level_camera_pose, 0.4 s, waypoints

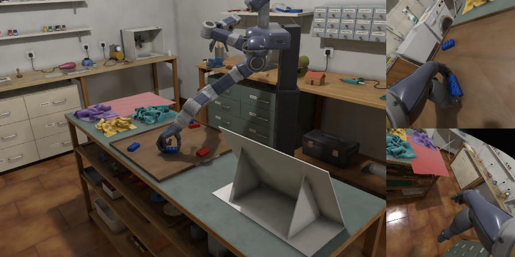R 170 396 2350, 0 100 0, -99 0 13, 96, tips 15 -12 123, 21 106 124, 4 106 125, -13 107 122, -28 104 102. L -141 680 1367, 0 100 0, 100 0 -3, 59, tips 15 -10 125, 24 -84 125, 6 -84 125, -10 -40 65, -21 -39 58. Base. Camera 707, -2 39 92, 100 5 0
R543599837500600500401500513096t500500500i500500500m500500500r500500500l500500500 L465670592500600500600500497059t500500500i500500500m500500500r500500500l500500500 B500500500

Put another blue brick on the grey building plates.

L465663592500600500600500498043t502469494i499516498m500516497r500500496l501500496
